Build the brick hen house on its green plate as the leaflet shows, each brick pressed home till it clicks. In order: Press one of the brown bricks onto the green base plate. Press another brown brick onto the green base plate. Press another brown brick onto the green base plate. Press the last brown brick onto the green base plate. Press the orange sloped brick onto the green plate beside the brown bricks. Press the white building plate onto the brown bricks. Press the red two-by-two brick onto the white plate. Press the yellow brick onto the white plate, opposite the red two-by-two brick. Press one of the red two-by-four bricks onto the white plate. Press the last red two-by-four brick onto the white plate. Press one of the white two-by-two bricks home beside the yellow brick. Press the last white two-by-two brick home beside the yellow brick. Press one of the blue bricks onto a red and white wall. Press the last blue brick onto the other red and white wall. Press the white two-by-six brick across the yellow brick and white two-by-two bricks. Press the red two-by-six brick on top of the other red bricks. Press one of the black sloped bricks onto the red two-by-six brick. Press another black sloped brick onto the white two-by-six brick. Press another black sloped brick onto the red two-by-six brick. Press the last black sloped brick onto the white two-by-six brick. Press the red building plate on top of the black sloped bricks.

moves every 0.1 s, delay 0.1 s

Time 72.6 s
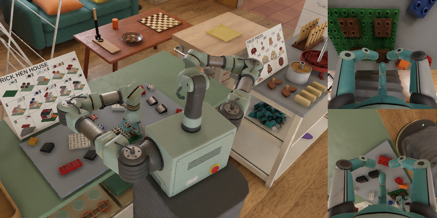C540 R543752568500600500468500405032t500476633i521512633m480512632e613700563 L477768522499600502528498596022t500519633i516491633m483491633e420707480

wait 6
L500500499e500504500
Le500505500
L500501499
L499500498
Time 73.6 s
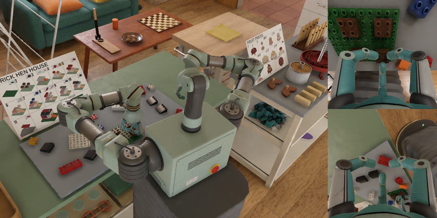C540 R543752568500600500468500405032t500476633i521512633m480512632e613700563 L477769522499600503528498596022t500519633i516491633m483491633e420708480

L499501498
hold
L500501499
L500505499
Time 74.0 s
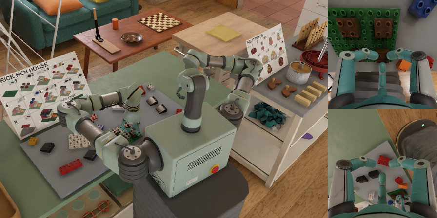C540 R543752568500600500468500405032t500476633i521512633m480512632e613700563 L477770522499600503528498596022t500519633i516491632m483491633e420709480

L500509499
L500512498
L500512498
L500512498i485508490m515509490
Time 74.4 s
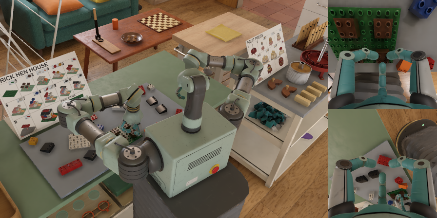C540 R543752568500600500468500405032t500476633i521512633m480512632e613700563 L477771522499600503528497596023t500519632i516491632m483490632e420710480

L500513499
hold
L500512498
L500509498
L500506498
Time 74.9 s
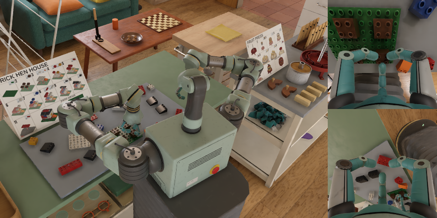C540 R543752568500600500468500405032t500476633i521512633m480512632e613700563 L477771522499600503528497596023t500519631i517491631m483490631e420710480

L500503498
L500500498
L500500498500500501500
hold
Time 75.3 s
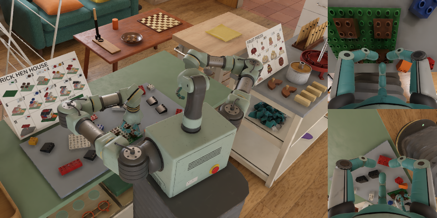C540 R543752568500600500468500405032t500476633i521512633m480512632e613700563 L477771522499600503528498596023t500519632i516491632m483490632e420709480

hold
Lt500492496i489506493m512507493
Lt500497499i496502498m504502498
Lt500501500i501500500m499500500
Lt500502500i502499500m498499500
Lt500504500i503498500m497498500
hold
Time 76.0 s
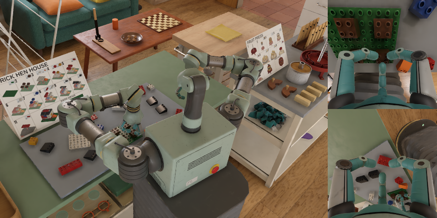C540 R543752568500600500468500405032t500476633i521512633m480512632e613700563 L477771522498600503528498596024t500520632i517491632m482490632e420709480

Lm497498501
Lm497498501
Lm497498502
L500498499m497498502
L500496499m497498502
L500492499m496498502
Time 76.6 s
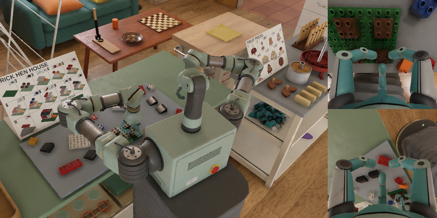C540 R543752568500600500468500405032t500476633i521512633m480512632e613700563 L477771522498600503528498596030t500524632i519489632m480489632e420709481

L500487498
L500480498i501499500m500501500
L500475498499500499500m502501499
L500475499
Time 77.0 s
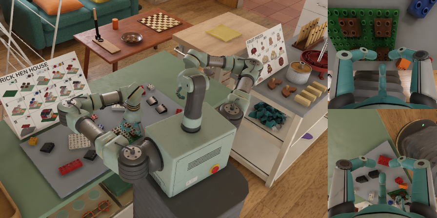C540 R543752568500600500468500405032t500476633i521512633m480512632e613700563 L477766522498600503528498596032t500524632i520489632m478488633e420705481

L499479499498500499500i501500501
L499487499
L499492499499500499500
hold
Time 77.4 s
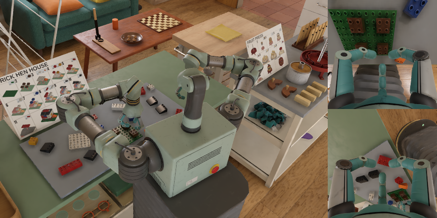C540 R543752568500600500468500405032t500476633i521512633m480512632e613700563 L477760522499600501528499596032t500524632i521488633m479488632e420702481

L500498499
hold
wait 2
B500500501
B500499511
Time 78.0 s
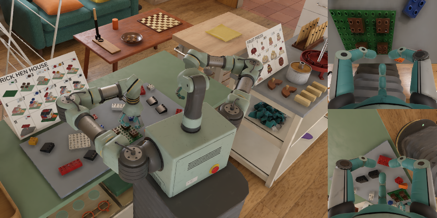C540 R543752568500600500468500405032t500476633i521512633m480512632e613700563 L477760522500600501528500596032t500524632i521488633m479488632e420702480

B501498529
B502497546
B502496552
B502497545
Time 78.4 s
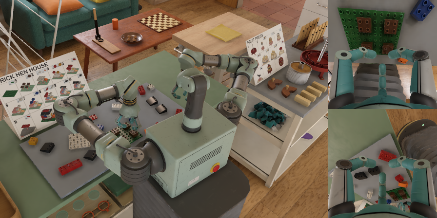C540 R533752569500600500476500403032t500476633i521512633m480512632e600700571 L470760517499600501520500598032t500524632i521488633m479488632e417702469

B501498528
hold
hold
hold
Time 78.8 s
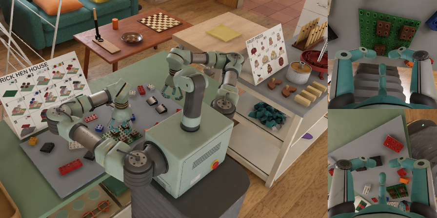C540 R524752569500600500483500402032t500476633i521512633m480512632e594700575 L465760513500600501513499599032t500524632i521488633m479488632e416702464

hold
hold
hold
hold
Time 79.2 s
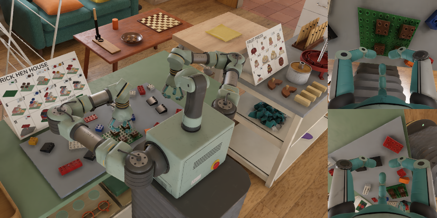C540 R524752569500600500483500402032t500476633i521512633m480512632e594700575 L466760513500600501513500599032t500524632i521488633m479488632e416702464

hold
R498494494t500505500i496498500m504498500 L497492497t500505501i504497500m496497501
R493489488 L491485496500499500500t500508501i506496500m494496501
R485487476i496498500m504498500 L479478493t500507500m494497500
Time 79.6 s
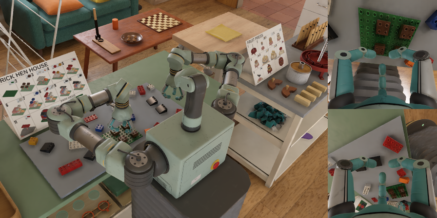C540 R524751568500600500482500402026t500479633i519511633m482511632e593700575 L465758513500600500513500599039t500528633i524486633m477486633e415700463

R478490465t500503500i496498500m504498500 L466477489500498500500
R471496453t500500499i498499499m501499499 L451478484500498500500
R466500446t500504497i493496496m507496496 L440482480500497500500
R464505442t500500499i498499499m501499499 L434486478500497500500
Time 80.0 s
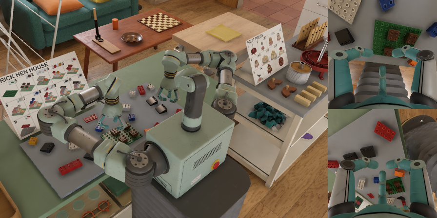C540 R516749557500600500482500402020t500481632i516509632m485509632e585699577 L453751510500600500511500599046t500531632i527485633m473485633e411696456

R463509441t500505498i493496496m507496496 L432489478500497500500
R465515442t500500502i502501502m498501502 L432491478500497500500
R466519444t500502499i497498499m503498499 L432493479500497500500
R470524451t500499502i503502503m496502503 L432496478500497500500
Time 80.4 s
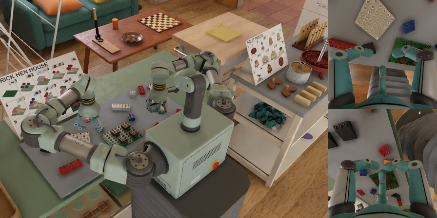C540 R504752537500600501482501402012t500484631i512507630m489507630e562702578 L429748502500600500507500600046t500532632i527484633m473485632e404692438

R475528460 L432498479500497501500
R484528473 L432499478500497501500
R491525483 L434501479500497501500
R497517492 L439503481500497501500
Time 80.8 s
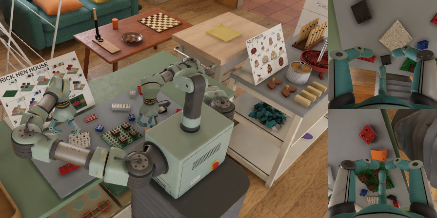C540 R495762523500600500482500402016t500484633i513508632m486508632e543710574 L405748495500600500503500600046t500532632i527484633m473485632e402691425

R500510497 L446505484500497501500
L458507487
R501501500 L470508490499498500500
L483508494
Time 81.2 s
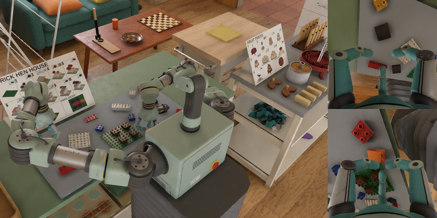C540 R495766522500600500482500402016t500484633i514508632m486508632e541714573 L385750489501600500500500600046t500532632i527484633m473485632e401692420

L492505497
hold
L501500500
hold
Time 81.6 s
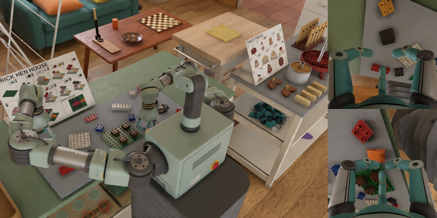C540 R494766522500600500482500402016t500484633i514508632m486508632e541714573 L383752488501600500499500600046t500532632i527484633m473485632e401693420

L502499500
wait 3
R502499500 L502498500
R503499501 L503498501
hold
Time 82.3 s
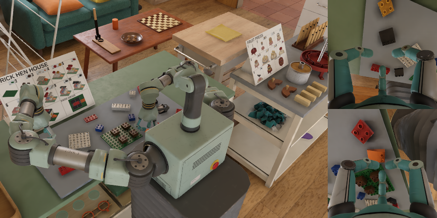C540 R495766522500600500482500402016t500484633i514508632m486508632e541714573 L383752488500600500500500600046t500532632i527484633m473485632e401693420

hold
hold
hold
R502506500500499500500
R502512501
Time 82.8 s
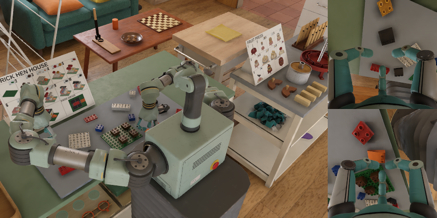C540 R495766522500600500483500402016t500484633i514508632m486508632e542714574 L383752488500600500500500600046t500532632i527484633m473485632e401693420

R503515501
R502512501
R501508500
R501505499 L502498499
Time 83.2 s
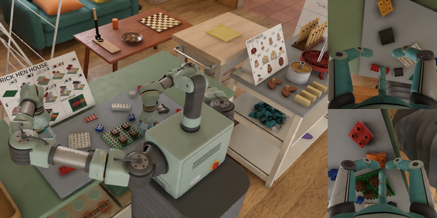C540 R495771523500600500483500401016t500484633i514508632m486508632e543717574 L383752488500600500500500600046t500532632i527484633m473485632e401693420

hold
hold
hold
R501499499t500505500i497498500m503498500
Ri496497500m504498500
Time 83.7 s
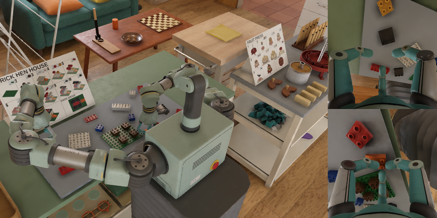C540 R495772523500600500483500401016t500484633i514508632m486508632e543718573 L383752488500600500500500600046t500532632i527484633m473485632e401693420

Rt500505500m504498500
Rt500505500i496497500m504498500
Rt500504500i496498500m504498500
Rt500505500i496498500m504497500
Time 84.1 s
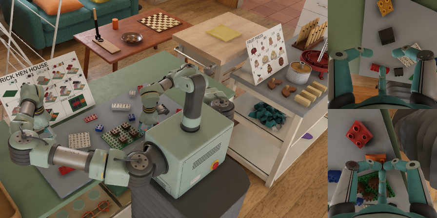C540 R495772522500600500483500401004t500491633i509505633m490506633e543718573 L383752488500600500499500600046t500532632i527484633m473485632e401693420

R501498499t500500499i499500499m500499499
R501496499t500503497i495497496m505497496
R500491499500498500500
R499484500500496500500t500505497i494497496m506497496
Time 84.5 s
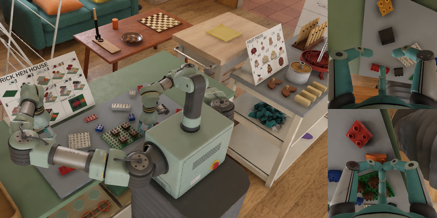C540 R495772522500600500483500401004t500491633i508504633m490505633e543718573 L383752488500600500499500600046t500532632i527484633m473485632e401693420

R496479498500489500500i493497495m507496495
R492477497500481500500t500506497i492496495m508496495
R486478494500473500500t500506496i492495494m509495494
R480480493500468500500
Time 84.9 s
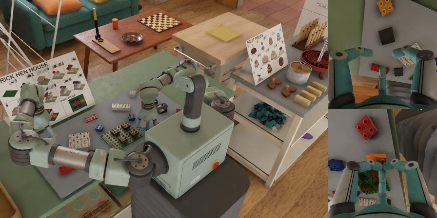C540 R492764522500600500503500400003t500491633i508505633m491506633e539710573 L384752488500600500500500600046t500532632i527484633m473485632e401693420

R477484492500465500500t500507495i490495492m510494492
R476486492500464500500
R475489491500464501500t500508494i489494491m511494491
R475490491500464501500i488493490m512493490
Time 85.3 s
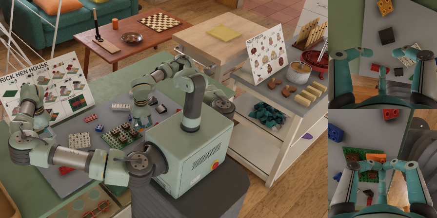C540 R485760519500600500539500408003t500491633i508505633m491506633e533705571 L383752488500600500500500600046t500532632i527484633m473485632e401693420

R475492491500464501500t500509493m513493490
R475493492500464500500t500510493i487493489m513492489
R475494492500464500500
R474496492500464500500
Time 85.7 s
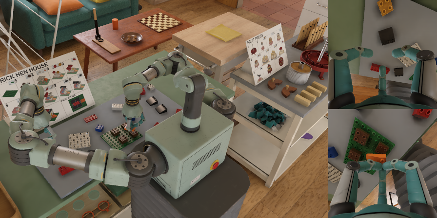C540 R476757516500600500574500433003t500491633i508505633m491506633e525698567 L383752488500600500500500600046t500532632i527484633m473485632e401693420

R475498491500464501500
R475500491500464501500
R476502492500464501500
R477503493500465500500
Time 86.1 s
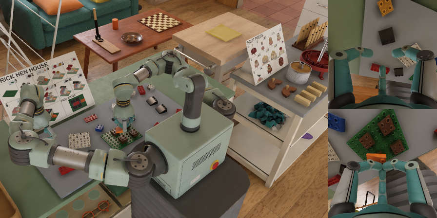C540 R466757513500600500596500471003t500491633i508505633m491506633e518694562 L383752488500600500499500600046t500532632i527484633m473485632e401693420

R480506493500467500500
R483509494500471501500
R488511495500477501500
R492511497500483501500
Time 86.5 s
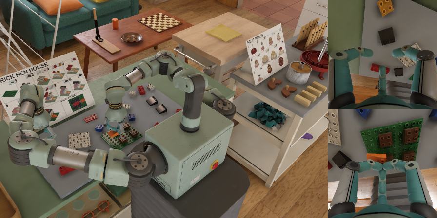C540 R459760511500600500600500509003t500491633i508505633m491506633e512693557 L383752488500600500500500600046t500532632i527484633m473485632e401693420

R496509498500489500500
R499506499500494500500
R501503500500497500500
hold
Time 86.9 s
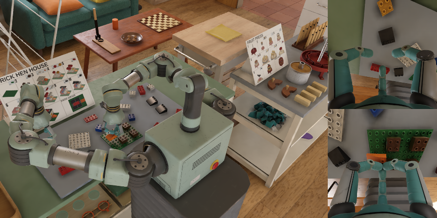C540 R457763510500600500597500522003t500491633i508505633m491506633e510694555 L383752488500600500500500600046t500532632i527484633m473485632e401693420

R502499500
hold
hold
R502500501499499502500
R502502503498498503500
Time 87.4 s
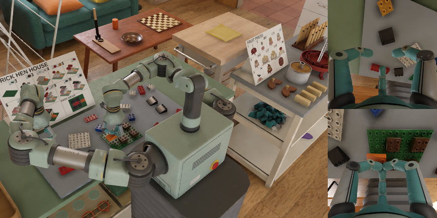C540 R457763510500600500597500523003t500491633i508505633m491506633e510694556 L383752488500600500500500600046t500532632i527484633m473485632e401693420

R502505503498498503500
R502507502
R502509500
R501509500
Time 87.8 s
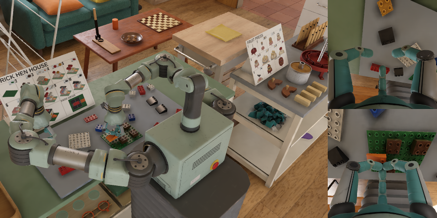C540 R457765511497600498597503525003t500491633i508505633m491506633e512696557 L383752488500600500499500600046t500532632i527484633m473485632e401693420

R501508500
R501505500
hold
Rm514493488
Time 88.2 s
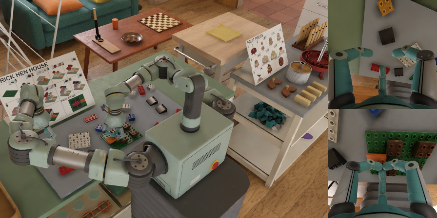C540 R457768511497600498597503525003t500491633i508505633m491506633e511699557 L383752488501600500499500600046t500532632i527484633m473485632e401693420

hold
hold
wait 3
R501499500499501501500
R501500499499502501500
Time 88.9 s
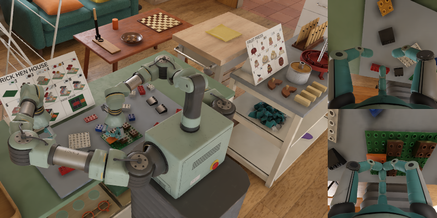C540 R457768511497600498597503525003t500492633i508505633m491506633e511699557 L383752488501600500499500600046t500532632i527484633m473485632e401693420

hold
R502500500500501501500
R502500500
R502501500
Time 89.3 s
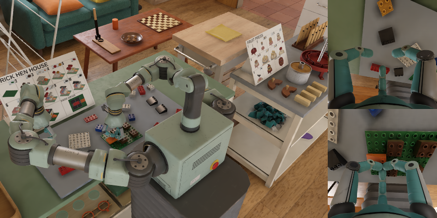C540 R457769511496600497597504523003t500492633i508505633m491506633e512699558 L383752488501600500500500600046t500532632i527484633m473485632e401693420

hold
R501501500
hold
hold
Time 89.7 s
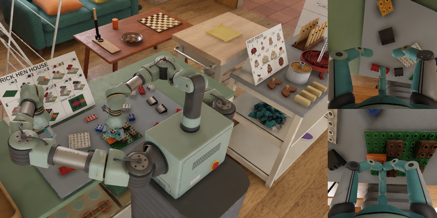C540 R457769511496600497597505523003t500492633i508505633m491506633e512700558 L383752488500600500500500600046t500532632i527484633m473485632e401693420

hold
Rt500505496i493496495m507496495
R501498500t500499500i499500500m501500500
Rt500498500i501501500m499501500
R502496500t500497500i503502500m497502500
R502491500t500496500i504502500m496502500
R501486499t500495500i504502500
